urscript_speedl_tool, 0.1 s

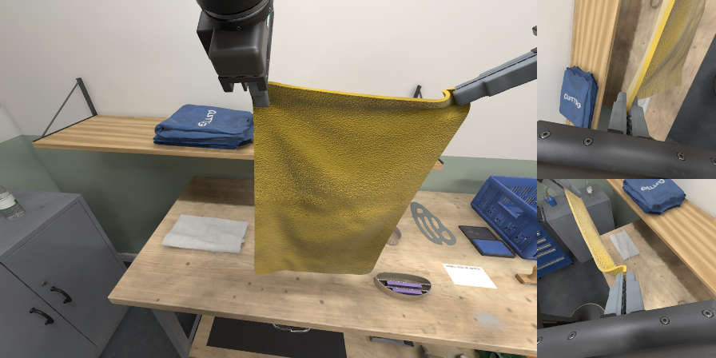R 258 69 299, -66 61 43, 45 -14 88, 3. L -10 79 328, 14 79 60, -7 61 -79, 3. Base. Head 6 34. Camera 832, 0 57 82, 100 0 0

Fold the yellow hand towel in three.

speedl(in_tool([-0.010, -0.098, -0.029, 0.06, 0.09, -0.04]), a=5) # right
rq_move(253) # right
speedl(in_tool([0.003, 0.072, -0.060, -0.23, -0.05, 0.09]), a=5) # left
rq_move(254) # left
set_base([0.000, 0.000, 0.00])
set_head([0.00, 0.00])
